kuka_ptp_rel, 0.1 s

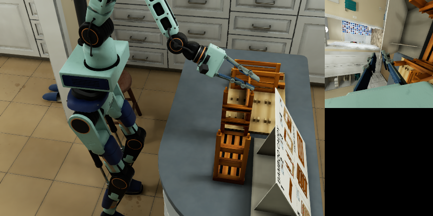R joints 10 19 -15 126 -32 -36 88, 634 -180 315, 91 -11 -39, -40 -39 -83, 22. Torso joints 424. Base. Camera 577 -1245 1130, -17 72 -67, 98 20 -4

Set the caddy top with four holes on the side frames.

PTP_REL {A1 -3.13, A2 -1.54, A3 -0.45, A4 -2.05, A5 4.51, A6 7.72, A7 -1.23}
